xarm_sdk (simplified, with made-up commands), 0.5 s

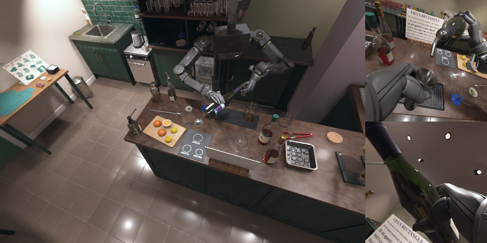R 677 -150 325, 90 32 -31, 29 10 95, 64, tips 13 3 105, 18 81 105, 4 79 105, -10 80 102, -23 80 90. L 484 17 265, -27 -73 -63, -93 3 37, 5, tips 12 -28 104, 19 -47 105, 5 -43 104, -9 -35 47, -18 -35 43. Base. Camera 1430 -316 1141, -61 -8 -79, 0 99 -10
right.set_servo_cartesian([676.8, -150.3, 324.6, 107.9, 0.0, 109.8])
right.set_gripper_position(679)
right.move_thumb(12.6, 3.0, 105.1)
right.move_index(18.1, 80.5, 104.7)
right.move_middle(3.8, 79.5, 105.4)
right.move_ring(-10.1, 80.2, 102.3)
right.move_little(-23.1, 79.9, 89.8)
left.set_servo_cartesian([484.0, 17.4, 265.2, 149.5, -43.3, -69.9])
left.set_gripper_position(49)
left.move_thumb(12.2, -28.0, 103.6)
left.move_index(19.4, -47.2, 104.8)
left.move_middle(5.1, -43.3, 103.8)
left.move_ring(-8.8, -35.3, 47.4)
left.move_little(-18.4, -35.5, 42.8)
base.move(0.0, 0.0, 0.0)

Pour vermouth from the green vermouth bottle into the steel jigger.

right.set_servo_cartesian([672.4, -148.9, 345.1, 105.6, 6.5, 110.1])
right.set_gripper_position(523)
right.move_thumb(14.7, 62.5, 83.6)
right.move_index(18.2, 60.2, 106.2)
right.move_middle(4.4, 58.5, 102.4)
right.move_ring(-10.2, 70.3, 102.4)
right.move_little(-23.4, 81.1, 89.8)
left.set_servo_cartesian([483.1, 17.5, 265.8, 149.5, -43.4, -69.9])
left.set_gripper_position(0)
left.move_thumb(14.1, -36.8, 101.4)
left.move_index(18.7, -41.5, 103.1)
left.move_middle(4.9, -41.5, 102.4)
left.move_ring(-9.0, -35.5, 47.5)
left.move_little(-17.9, -35.1, 42.6)
base.move(0.0, 0.1, 0.0)
